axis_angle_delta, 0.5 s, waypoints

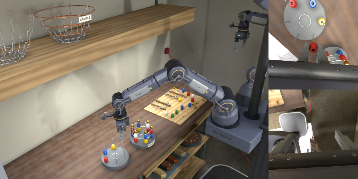R 278 -375 378, 0 0 -100, 0 -100 0, 110. L 393 652 135, 0 0 -100, 80 -60 0, 19. Base. Camera -429 1287 993, 65 -59 -48, -69 -73 -4

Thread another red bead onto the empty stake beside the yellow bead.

right position: 0.0 0.0 0.0
left position: -0.1 0.0 -7.5; rotation: 0.20 -0.94 0.29 0.1; gripper: 1.0
